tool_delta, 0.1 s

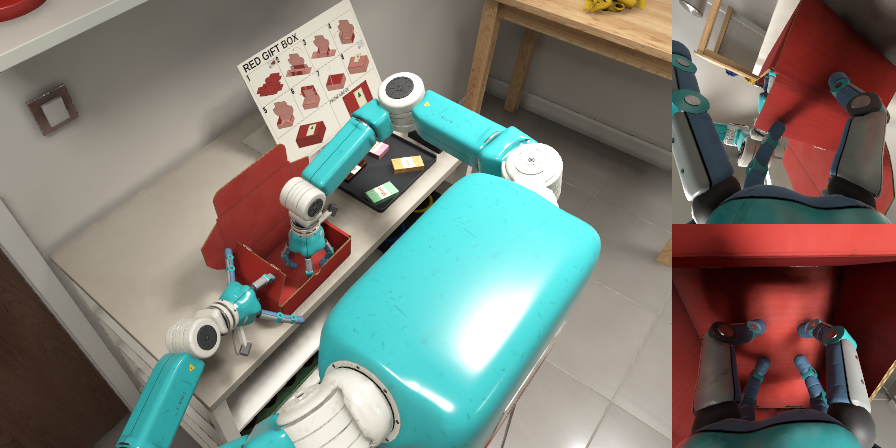R -81 1005 732, 0 100 0, 9 0 -100, 47, tips 0 -35 123, 28 0 124, 0 26 123, -33 0 124. L -152 906 612, 48 39 78, -48 86 -13, 60, tips 0 66 122, 98 0 106, 0 -8 123, -100 0 105. Base. Camera 1901, -1 76 64, 100 2 0

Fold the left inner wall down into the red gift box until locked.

R500500510500499500499t500501500i497500500m500501500r497500501 L502502510481499501502t500500500i500500500m500498501r500500500 B500500500
